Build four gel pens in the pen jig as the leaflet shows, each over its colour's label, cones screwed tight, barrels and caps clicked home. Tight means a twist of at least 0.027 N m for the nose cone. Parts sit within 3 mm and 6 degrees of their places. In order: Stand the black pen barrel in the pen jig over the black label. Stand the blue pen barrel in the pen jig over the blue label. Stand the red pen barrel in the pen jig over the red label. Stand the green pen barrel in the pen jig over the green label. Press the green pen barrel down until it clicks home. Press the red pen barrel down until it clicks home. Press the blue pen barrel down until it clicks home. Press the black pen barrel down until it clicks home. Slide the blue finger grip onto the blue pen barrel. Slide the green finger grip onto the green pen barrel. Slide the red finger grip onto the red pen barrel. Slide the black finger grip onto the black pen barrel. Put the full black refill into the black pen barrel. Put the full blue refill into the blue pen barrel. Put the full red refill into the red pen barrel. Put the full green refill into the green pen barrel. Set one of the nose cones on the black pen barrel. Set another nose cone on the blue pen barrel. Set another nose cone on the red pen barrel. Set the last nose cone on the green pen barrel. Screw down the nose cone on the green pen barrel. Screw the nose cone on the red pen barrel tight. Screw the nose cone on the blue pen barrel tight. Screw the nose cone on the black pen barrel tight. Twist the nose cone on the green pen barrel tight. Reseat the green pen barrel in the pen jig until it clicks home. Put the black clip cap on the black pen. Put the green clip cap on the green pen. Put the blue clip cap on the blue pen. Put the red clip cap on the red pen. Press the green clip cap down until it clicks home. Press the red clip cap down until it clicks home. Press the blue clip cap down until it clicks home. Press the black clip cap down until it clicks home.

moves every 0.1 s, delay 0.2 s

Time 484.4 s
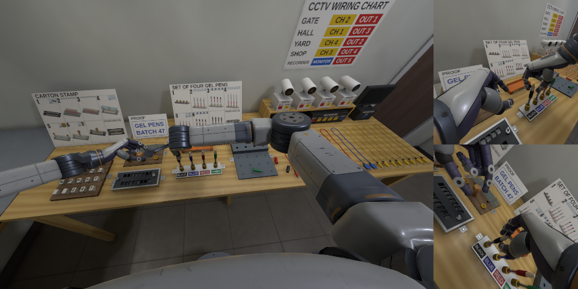C549 R456635347502600500442501581017t515531624i524563625m506563625r490540566l479539559e553575324 L424625342572568511486530406010t515471624i515436625m507456574r490460566l479461560e361558250 E493549

R500499502500461501500
R500499502500464501500
R500500502500463501500
R500500501499461501500
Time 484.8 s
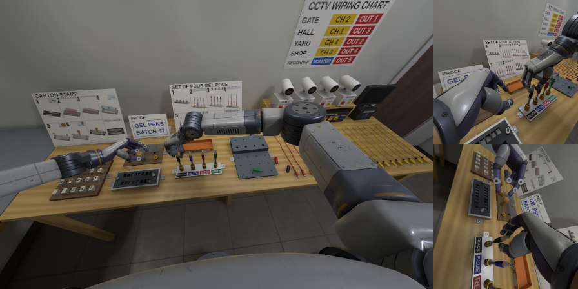C549 R456634347501600500405501532017t515531624i524563625m506563625r490540566l479539559e558570325 L424625342572568511486530406010t515471624i515436625m507456574r490460566l479461560e361558250 E493549

R500500500499459501500e478512497
R499500500500455500500
R498500501501451500500
R498500500500452500500
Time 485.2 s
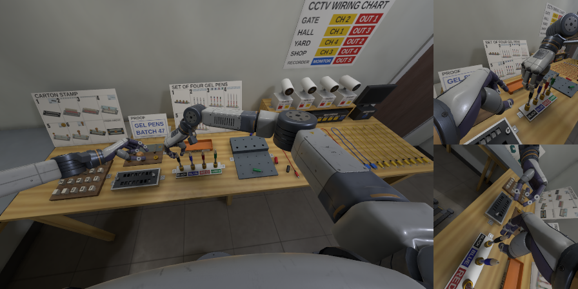C549 R456634348500600499402500479017t515531624i524563625m506563625r490540566l479539559e553575323 L424625342572568511486530406010t515471624i515436625m507456574r490460566l479461560e361558249 E493549

R499500500500457500500
R500500500500463499500
R500500499500476499500
R500499500501490499500
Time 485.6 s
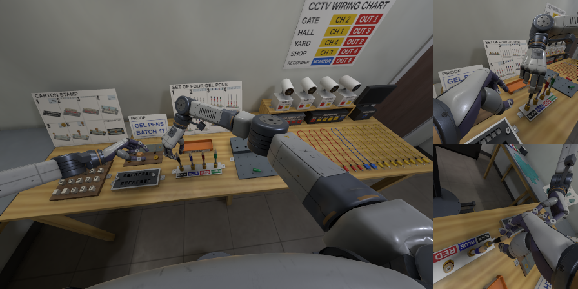C549 R456635348499600500434499424017t515531624i524563625m506563625r490540566l479539559e532577320 L424625342572568511486530406010t515471624i515436625m507456574r490460566l479461560e361558249 E493549

R501500501
hold
hold
Rt500504500i500495500m500495500
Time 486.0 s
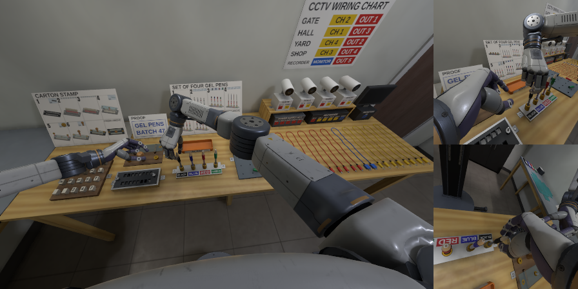C549 R455634348500600500452500412017t515531624i524563625m506563625r490540566l479539559e521575317 L424625342572568511486530406010t515471624i515436625m507456574r490460566l479461560e361558250 E493549

hold
Rt500504500i500495500m500495500
Rt500503500i500495500m500495500
Rt500503500i500495500m500495500
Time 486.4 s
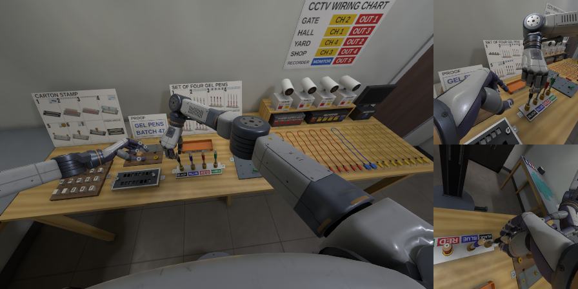C549 R456634348500600500452500412009t515534624i524559625m506559625r490540566l479539559e521575317 L424625342572568511486530406010t515471624i515436625m507456574r490460566l479461560e361558250 E493549

Rt500503501i499500500m500500499
Rt500501500i499498499m500499499
Rt501505498i499495498m500496498r500500499l500500499
Rt501509497i499492498m500494498r500500497l500500497
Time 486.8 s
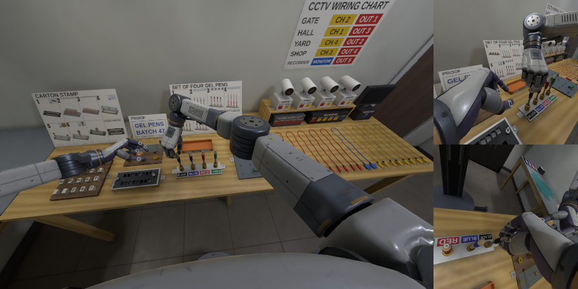C549 R455634348500600500452500412006t515536625i524557626m506557625r490540566l479539559e521575317 L424625342572568511486530406010t515471624i515436625m507456574r490460566l479461560e361558250 E493549

Rt501507497i499494498m500495498
R501500501500508500500r500500497l501500497
R501501501500523500500r500500497e540504514
R502500501500535500500l500501498
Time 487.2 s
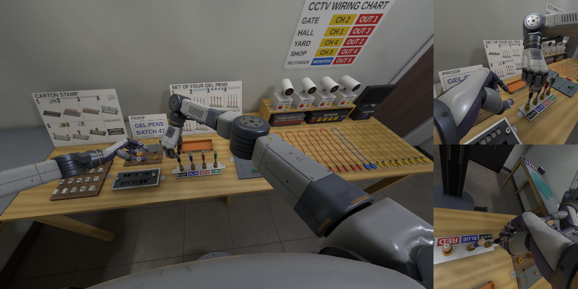C549 R455634348500600500452500412003t515537624i524556626m506556625r491540563l479539557e521575317 L424625342572568511486530406010t515471624i515436625m507456574r490460566l479461560e361558250 E493549

R502500500500543501500t501508498m499495498r500500497l500500498
R501500500500549501500t501509497i498494498l500500498e559498511
R501500500500549501500t501509497m500494497r499500497l500501498e550486509
R501499500500545501500i498493498r499501498
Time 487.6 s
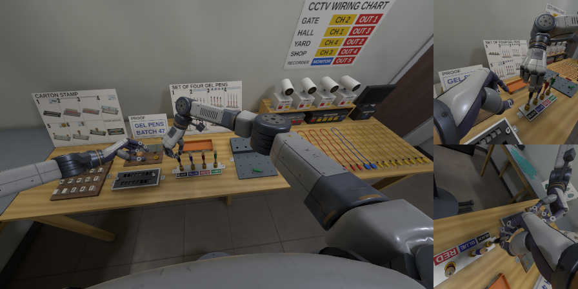C549 R456635348501600501416501446003t515538624i524556626m506556625r491540560l479539554e545576323 L424625342572568511486530406010t515471624i515436625m507456574r490460566l479461560e361558250 E493549

R500499500500540501500l500501499
R500500500500538501500r500501499l500501499
R501500499500535501500e509481502
R501500499500534500500e505498500
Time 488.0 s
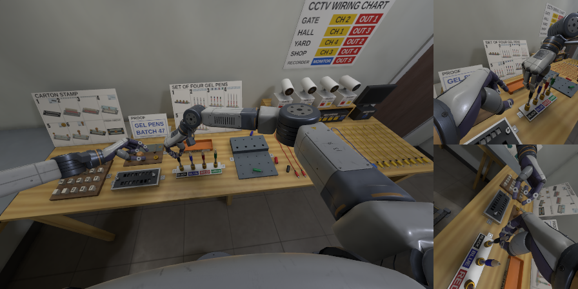C549 R456634348501600500400501505003t515538624i524556626m507556625r490541557l479541552e556567325 L424625342572568511486530406010t515471624i515436625m507456574r490460566l479461560e361558250 E493549

R500500499499536500500r500501499e503521497
R499500499500544500500e496538494
R500500500500551500500
R499500500501556500500
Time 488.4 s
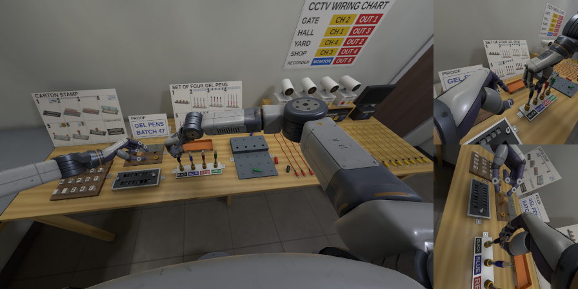C549 R456635347501600500411501546003t514537624i524556626m507556625r490541557l478541551e558569325 L424625342572568511486530406010t515471624i515436625m507456574r490460566l479461560e361558250 E493549

R499500500501556500500
R499500500501557500500
R499500500500558499500
R499500500500558499500e444509484
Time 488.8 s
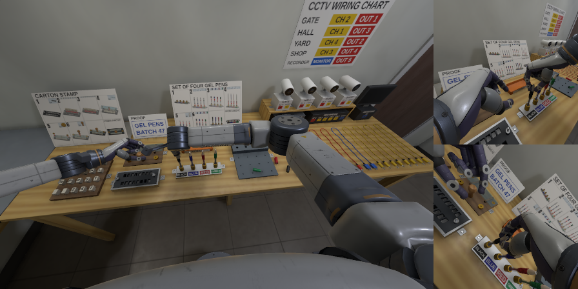C549 R456634347499600500465500594003t514537624i524555626m507555625r490542556l478541551e548580322 L424625342572568511486530406010t515471624i515436625m507456574r490460566l479461560e361558250 E493549

R499500499500554499500e448497485
R499499499500535499500
R500499500500515499500t503512496i499496498m499496498r500501499
hold
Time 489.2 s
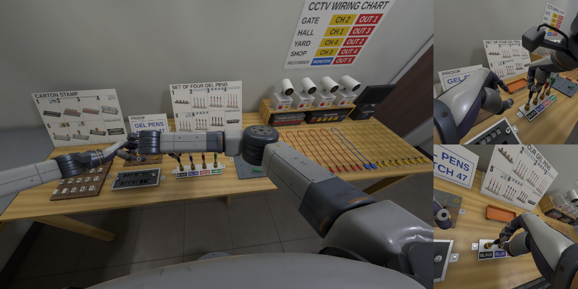C549 R455635347499600500542500591003t514536624i524554626m507555625r490542556l478541551e528583317 L424625342572568511486530406010t515471624i515436625m507456574r490460566l479461560e361558250 E493549

hold
hold
hold
hold
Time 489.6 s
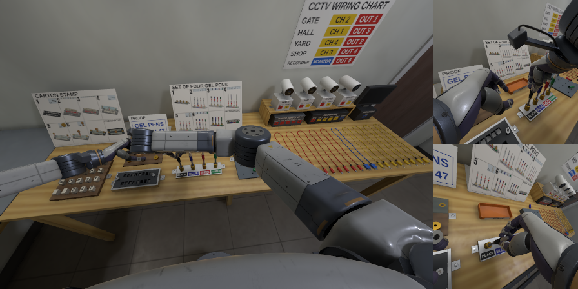C549 R455635347500600500554500584003t514537624i524555625m506555625r490543556l478541551e524583316 L424625342572568511486530406010t515471624i515436625m507456574r490460566l479461560e361558250 E493549

Rt501505498i499497499m500498499
Rt500499500i500500501m500499500
Rt500498500i500502500m500502500
Rt500497500i500504500m500505500
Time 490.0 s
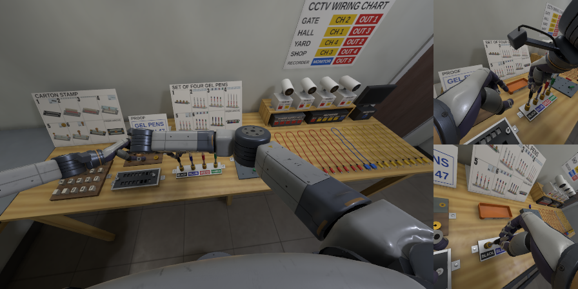C549 R455635347500600500554500584004t514536624i524555625m506555625r490543556l478541551e524582316 L424625342572568511486530406010t515471624i515436625m507456574r490460566l479461560e361558250 E493549

Rt500497500i500505499m500505500
hold
Ri500504500m500503500r500499502l500499502
Rt501500500m500503500r500499504
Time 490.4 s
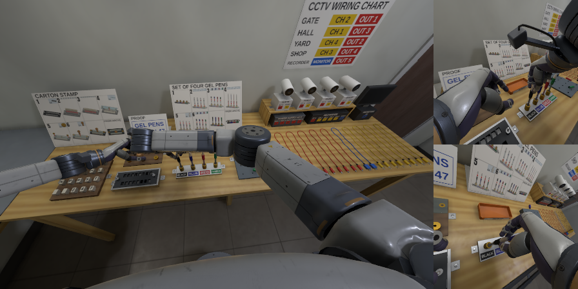C549 R455634347500600501554499584012t514532624i524560625m506559625r490543556l478541551e524582316 L424625342572568511486530406010t515471624i515436625m507456574r490460566l479461560e361558250 E493549

R500500500499488500500t501500500l500498505e511495506
R500500500499467500500t501499500r500499506l500499503
R501500500500450500500r500500504e545490517
R502500500500444500500r500501503l501500502
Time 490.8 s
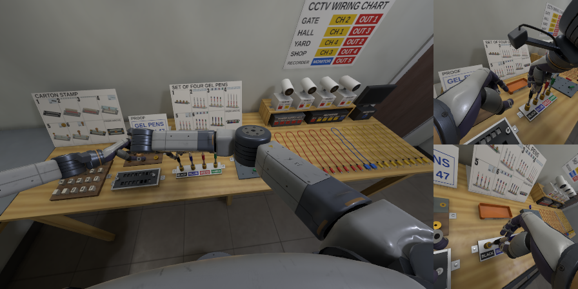C549 R455634347500600500544500590016t515532624i524563625m506562625r490542560l478540555e530581318 L424625342572568511487530406010t515471624i515436625m507456574r490460566l479461560e361558250 E493549

R502500500500443500500r500500502e552486513
R501500500500443501500
R500500500499444501500l500500502
R500499500499448501500r500499501e532488503
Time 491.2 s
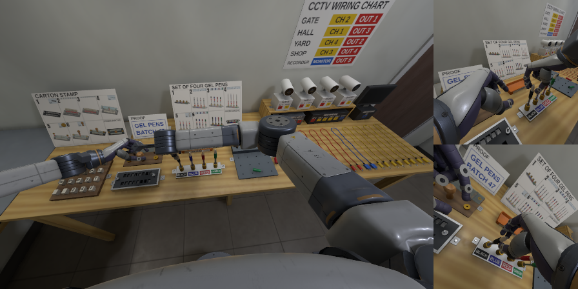C549 R455634347501600500478500598017t515531624i524563625m506562625r490542564l479539557e544577322 L424625342572568511486530406010t515471624i515436625m507456574r490460566l479461560e361558250 E493549

R501499501500452501500e521481503
R501499501500457501500r500499501
R500500502500461501500
R499500502499463501500
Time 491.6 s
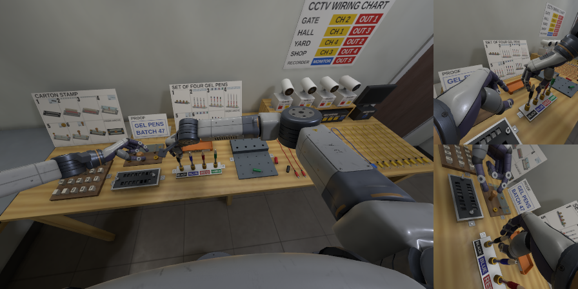C549 R456635347501600500414501551017t515531624i524563625m506562625r490540565l479539559e558570324 L424625342572568511486530406010t515471624i515436625m507456574r490460566l479461560e361558250 E493549

R499500502499463500500
R499500501500462500500
R500500500500461501500e479512498
R500500500500456501500
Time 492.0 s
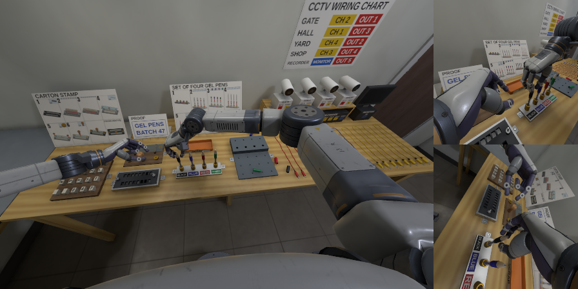C549 R456635348501600500400501508017t515531624i524563625m506562625r490540566l479539559e557573324 L424626342572568511486530406010t515471624i515436625m507456574r490460566l479461560e361558250 E493549

R499499501500452500500
R498500500500452500500
R498500500500456500500
R499501500500461499500
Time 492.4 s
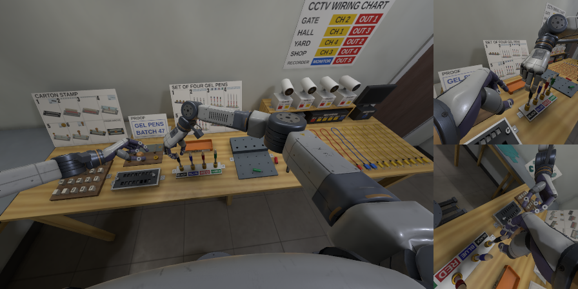C549 R456635348500600500413500450017t515531624i524563625m506562625r490540566l479539559e544577323 L424625342572568511486530406010t515471624i515436625m507456574r490460566l479461560e361558250 E493549

R500500499501474499500
hold
R502500501501498499500
hold
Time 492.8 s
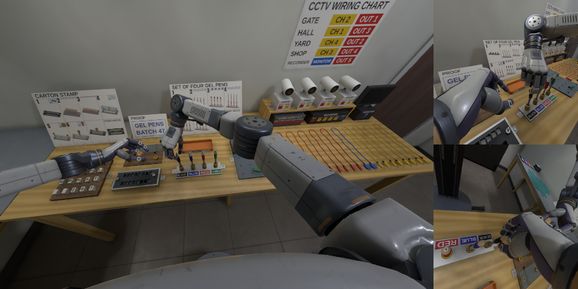C549 R456635348499600500451499413017t515531624i524563625m506562625r490540566l479539559e522575317 L424625342572568511486530406010t515471624i515436625m507456574r490460566l479461560e361558250 E493549

hold
Rt500503501i500495500m500496501
hold
Rt500504500i500495500m500495500
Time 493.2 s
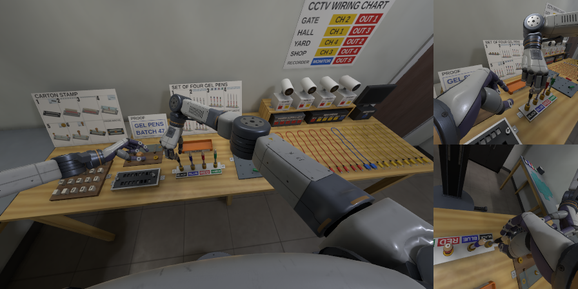C549 R455635348500600500452500412017t515531624i524563625m506562625r490540566l479539559e521575317 L424625342572568511486530406010t515471624i515436625m507456574r490460566l479461560e361558249 E493549

Rt500506500i500494500m500494500
Ri500494500m500494500
Rt500505500i499499500m500500499
Rt500504498i499497498m500498498
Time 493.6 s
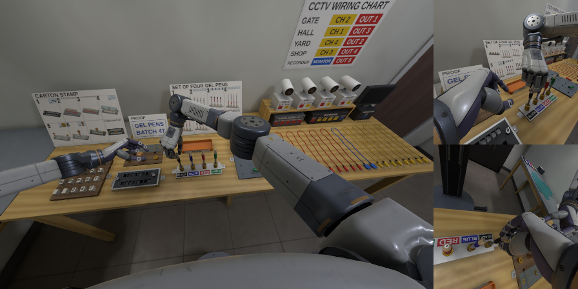C549 R455635348500600500452500412005t515536625i524556626m506557626r490540566l479539559e521575317 L424625342572568511486530406010t515471624i515436625m507456574r490460566l479461560e361558250 E493549

Rt501508497i499495498m500495497r500501498l500500499
Rt501509496i499493497m500493497r500500497l501500497
Rt501507498i498494498m500494498
R500500501500507500500r500500497l501501497
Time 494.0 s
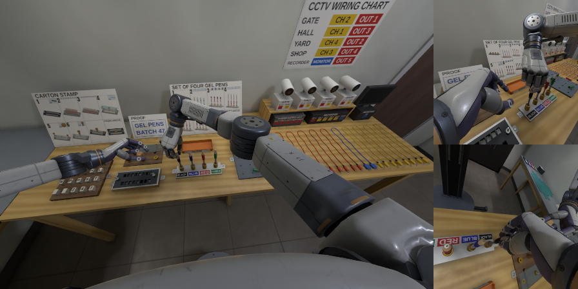C549 R456635348500600500452500413004t515538624i524556626m506557625r490540565l478539559e522575317 L424625342572568511486530406010t515471624i515436625m507456574r490460566l479461560e361558250 E493549

R501500501500521500500r500500497e537503513
R502500501500534500500t501509497r500500497l500500498
R502500500500542500500t501510497r500500497l500500498
R501500500500549501500t501511496i499494498m499493497l500500498e560499511
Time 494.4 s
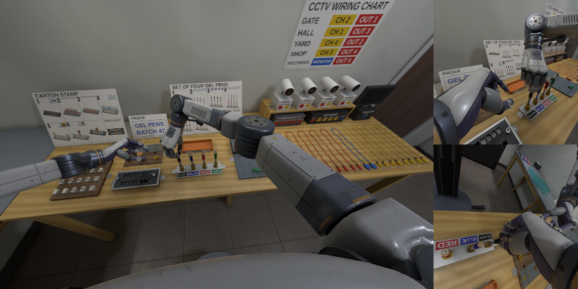C549 R456635348501600500442501419003t515537624i524555626m506556626r491540561l479540555e528576319 L424625342572568511487530406010t515471624i515436625m507456574r490460566l479461560e361558250 E493549

R501499500500550501500i499493498r499501498l500501498e553485509
R501499500500545501500r499501498l500501498
R500500500500540501500
R500500500500537501500
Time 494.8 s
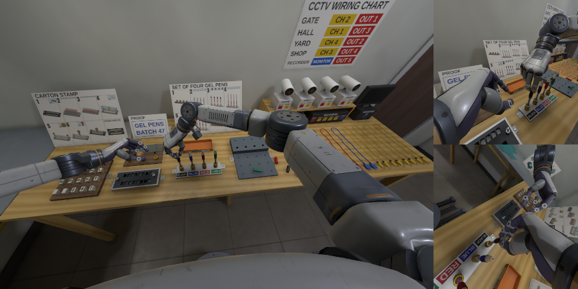C549 R456635348501600500405501470002t515539624i525555626m506556626r490540558l479540553e550574324 L424625342572568511486530406010t515471624i515436625m507456574r490460566l479461560e361558250 E493549

R500499500500536501500r500501499l500501499e509480502
R500500499500535500500e506497500
R500500499500536500500e502517498
R500500500500542500500m500495497r500502499e498538494
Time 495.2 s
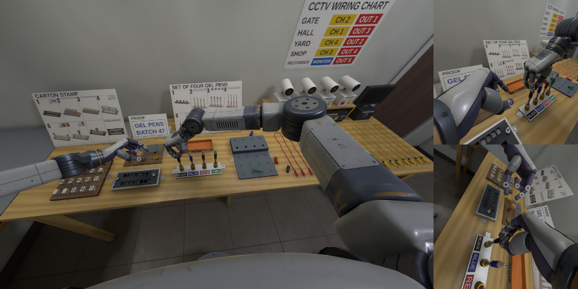C549 R456635348500600500403500522002t515538624i525555626m506555626r490541557l478541551e557566325 L424625342572568511486530406010t515471624i515436625m507456574r490460566l479461560e361558250 E493549

R500500501500550500500
R499500500501555500500
R498499500501557500500
R499499501501557500500
